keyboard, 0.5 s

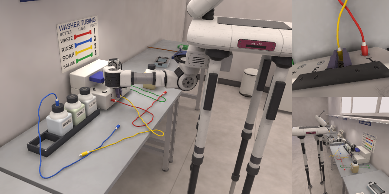R -147 763 1521, 15 99 -6, -40 1 -91, 16. Base. Camera 823, 2 45 89, 100 -4 0

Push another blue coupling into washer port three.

> d1 r7 z12
